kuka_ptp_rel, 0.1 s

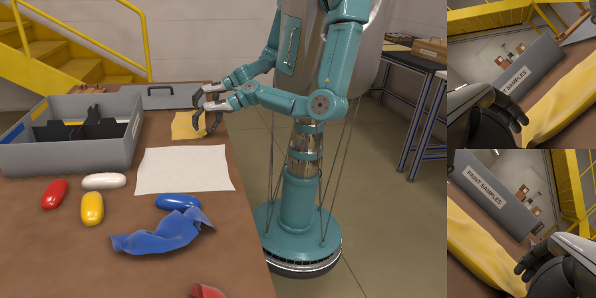R joints 7 23 -49 106 -38 -59 70, 432 -116 29, 40 -2 -92, 92 -3 40, 35, tips 15 22 124, 21 72 125, 4 71 125. L joints 11 21 -54 103 -37 -58 69, 441 81 29, 41 -2 -91, -91 4 -41, 35, tips 15 -22 124, 21 -72 125, 4 -71 125. Torso joints 397. Base. Camera 503 1126 510, -11 -87 -48, -99 13 0

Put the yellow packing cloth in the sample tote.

R: PTP_REL {A1 -0.39, A2 0.19, A3 -0.03, A4 0.64, A5 -0.16, A6 -0.28, A7 -0.08}
L: PTP_REL {A1 -0.39, A2 0.09, A3 -0.05, A4 0.56, A5 -0.23, A6 -0.29, A7 -0.08}
L: GRIP(34.8)
